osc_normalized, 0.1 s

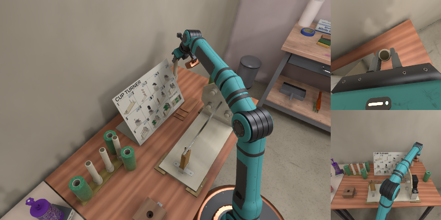R 635 -672 204, 42 -26 -87, -54 -84 0, 26. Base. Camera 383 360 948, 19 -63 -76, -95 -31 2

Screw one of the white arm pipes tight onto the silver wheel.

[0.000, 0.000, 0.000, 0.000, 0.000, 0.000, 1.00, 0.000, 0.000, 0.000]
